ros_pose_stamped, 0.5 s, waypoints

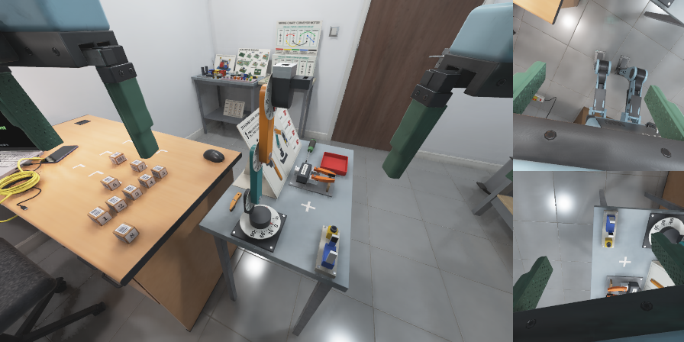R 395 -171 392, 1 0 -100, 0 100 0, 110. L 377 206 406, 1 0 -100, 0 -100 0, 110. Base. Camera 230 11 501, 78 10 -62, 13 -99 0
right_pose: {position: {x: 0.3950, y: -0.1711, z: 0.3919}, orientation: {x: 0.000, y: 1.000, z: 0.000, w: 0.005}}
right_gripper: {position: 0.1100}
left_pose: {position: {x: 0.3769, y: 0.2063, z: 0.4062}, orientation: {x: 1.000, y: 0.000, z: 0.004, w: 0.001}}
left_gripper: {position: 0.1100}
base: {forward: 0.0000, left: 0.0000, turn_left: 0.000}

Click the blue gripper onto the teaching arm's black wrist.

right_pose: {position: {x: 0.3952, y: -0.1711, z: 0.4417}, orientation: {x: 0.000, y: 1.000, z: 0.001, w: 0.005}}
left_pose: {position: {x: 0.3775, y: 0.2065, z: 0.4559}, orientation: {x: 1.000, y: 0.000, z: 0.004, w: 0.001}}
base: {forward: -0.0001, left: 0.0003, turn_left: 0.000}
